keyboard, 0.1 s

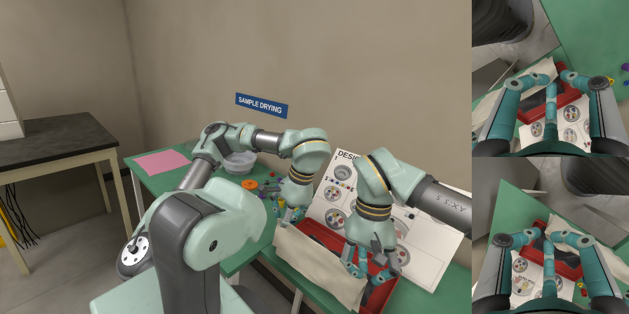R 290 437 343, 9 99 -11, -65 14 75, 12, tips 0 -26 147, 10 3 142, -6 0 143. L 152 437 503, -9 99 11, -64 -15 75, 13, tips 0 27 147, 11 -4 142, -5 0 141. Base. Camera 616, 1 44 90, 100 -3 0

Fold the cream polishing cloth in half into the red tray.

R> x12 L> x13 B 0 -1 0.0
